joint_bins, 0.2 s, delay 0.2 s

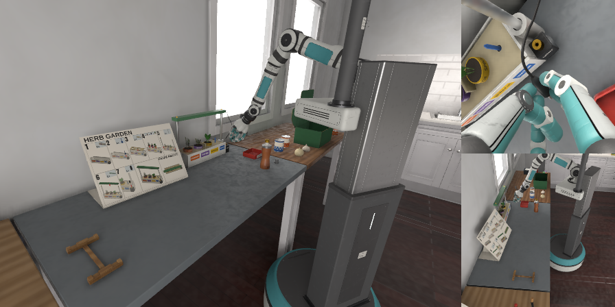R joints -24 61 95 -32 -13 -146, 662 299 122, 47 34 -82, -77 -29 -57, 33, tips 0 28 100, 14 -2 150, 14 19 147, -13 18 147, -10 -2 148. Torso joints 877. Base. Camera -679 843 547, 87 -35 -35, -36 -93 4

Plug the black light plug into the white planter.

143 139 124 98 80 127 52 128 128 128 128 128 128 128 128 128 128 128 128 128 128 128 128 128 128 128
